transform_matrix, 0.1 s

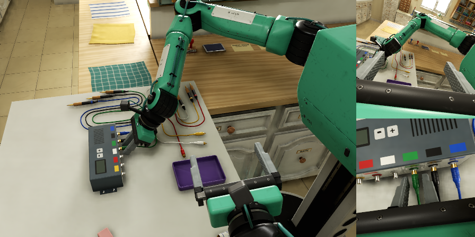R 661 -266 34, 58 -8 -81, -11 -99 1, 24. L 528 96 351, -21 -97 -7, -97 20 16, 110. Camera 741 387 769, -27 -68 -68, -94 34 3
right matrix: 0.808 -0.114 0.578 0.661 -0.087 -0.993 -0.075 -0.266 0.583 0.010 -0.812 0.034; gripper: 0.024
left matrix: 0.146 -0.966 -0.212 0.528 -0.104 0.198 -0.975 0.096 0.984 0.164 -0.071 0.351; gripper: 0.110

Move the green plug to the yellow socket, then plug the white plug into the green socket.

right matrix: 0.808 -0.110 0.579 0.662 -0.083 -0.994 -0.072 -0.266 0.584 0.010 -0.812 0.033
left matrix: 0.145 -0.966 -0.212 0.528 -0.103 0.198 -0.975 0.096 0.984 0.163 -0.070 0.351
